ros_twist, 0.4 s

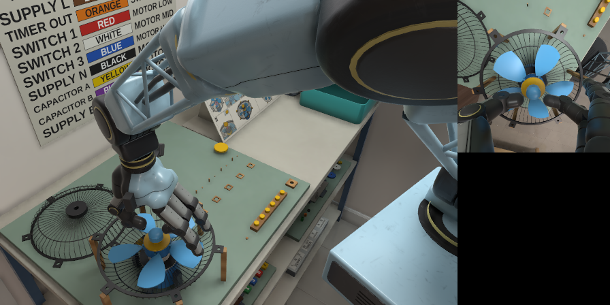R 461 405 180, -3 -3 -100, -77 -64 5, 33, tips 0 -30 157, 30 100 174, 0 27 160, -30 100 174. Base. Camera -1 584 763, 61 -49 -63, -61 -79 2

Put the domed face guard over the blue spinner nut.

twist: {linear: {x: 0.148, y: 0.051, z: 0.002}, angular: {x: 0.02, y: -0.02, z: 0.72}}
gripper: {position: 0.053}
thumb: {thumb_x: 0.000, thumb_y: -0.012, thumb_z: 0.009}
index: {index_x: 0.000, index_y: 0.034, index_z: -0.025}
middle: {middle_x: 0.000, middle_y: 0.013, middle_z: 0.006}
ring: {ring_x: 0.000, ring_y: 0.035, ring_z: -0.024}
cmd_vel: {linear: {x: 0.000, y: 0.000}, angular: {z: 0.000}}
